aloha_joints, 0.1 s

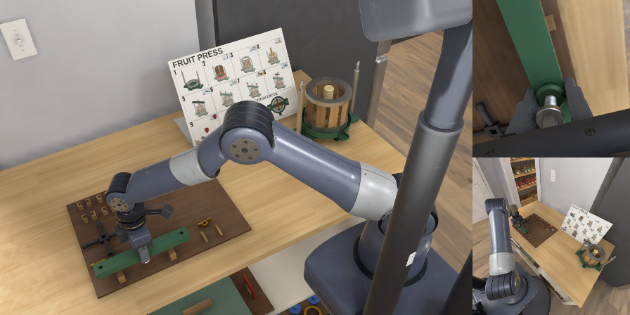R joints -54 65 53 0 61 -35, 412 489 66, 1 0 -100, -100 1 -1, 34. Torso joints 546. Base. Camera -342 578 1041, 66 -32 -68, -48 -88 -4
[-0.950, 1.143, 0.932, -0.009, 1.058, -0.604, 0.31, 0.546, 0.000, 0.000, 0.000]

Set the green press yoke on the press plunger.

[-0.926, 1.071, 0.984, -0.002, 1.074, -0.552, 0.20, 0.547, 0.000, 0.000, 0.000]
